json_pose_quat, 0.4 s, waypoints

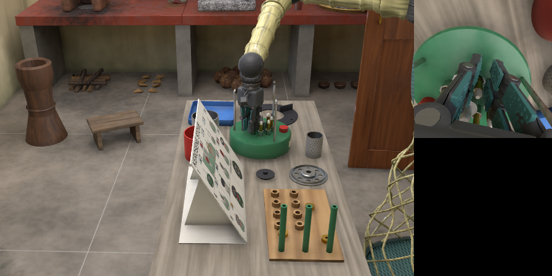R 708 -209 108, 0 0 -100, 64 -77 -1, 16. Camera 1159 1412 943, -16 -87 -47, -98 19 -2
{"arm": {"position": [0.708, -0.209, 0.108], "rotation": [0.002, -0.940, -0.340, 0.001], "gripper": 0.016}}

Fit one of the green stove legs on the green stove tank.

{"arm": {"position": [0.707, -0.208, 0.121]}}
